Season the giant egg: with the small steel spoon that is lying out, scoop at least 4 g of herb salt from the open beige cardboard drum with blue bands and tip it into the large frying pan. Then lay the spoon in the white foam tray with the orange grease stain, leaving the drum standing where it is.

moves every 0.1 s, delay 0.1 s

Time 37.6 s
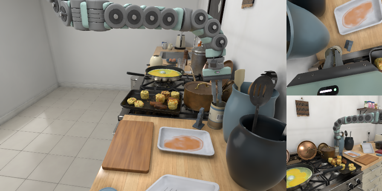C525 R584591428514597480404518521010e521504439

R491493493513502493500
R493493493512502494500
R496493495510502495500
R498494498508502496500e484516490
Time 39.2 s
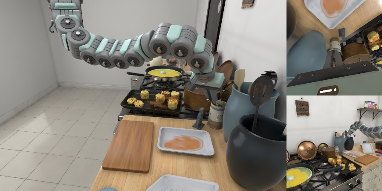C525 R573582415544581540425509566010e493532412

R494501492517502491500
R495499494516502490500
R495500496515501489500
R498498496512500490500
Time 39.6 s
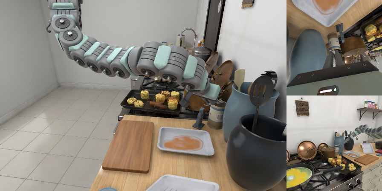C525 R570582412554563556427501569010e483539399

R498498496509500493500
R499498498505500496500
hold
hold
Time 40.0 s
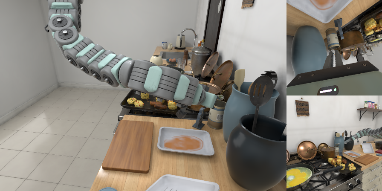C525 R569582410560548564428499569010e478543392

hold
hold
R502499504501500498500
R504498510503500496500
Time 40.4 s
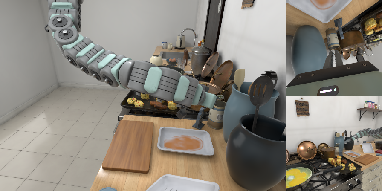C525 R569582410560548564428499569010e478543392

R507496521506499494500
R509493530507499493500
R507491539506497495500
R504490546504496497500e507510535
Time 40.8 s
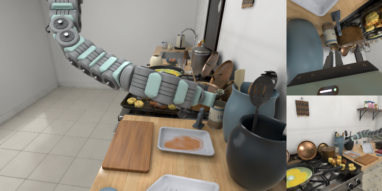C525 R572580418563539568427500568010e478548396

R501489548501495498500
R497492551500493500500
R496494549500493500500
R494495547500493500500
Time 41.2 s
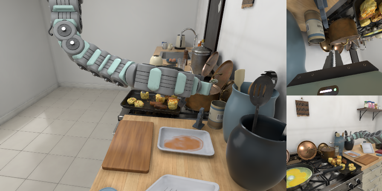C525 R572576439559535573422500563010e482552414

R493496549501492500500
R494495548501492500500
R494496548500492500500
R493495548500491500500
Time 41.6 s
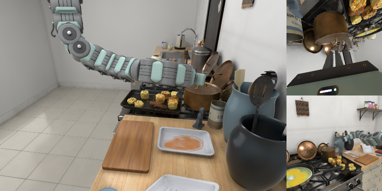C525 R569574459551535579416500554010e486553430

R492496548500491500500
R490498547500491500500
R489500546501490500500
R488501544501490500500
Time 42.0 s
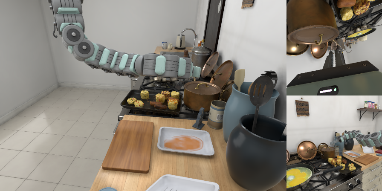C525 R566572480540535585410500543010e489552443

R486503543500490500500
R484505544500490500500
R484507543500490500500
R484509543500489500500
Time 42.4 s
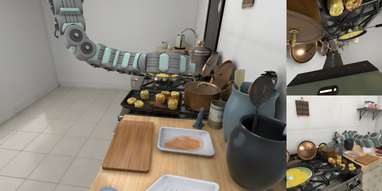C525 R560574499527535590404500529010e490553453

R485510544500489500500
R486511544500490500500
R486512546500491500500
R488513546500491500500
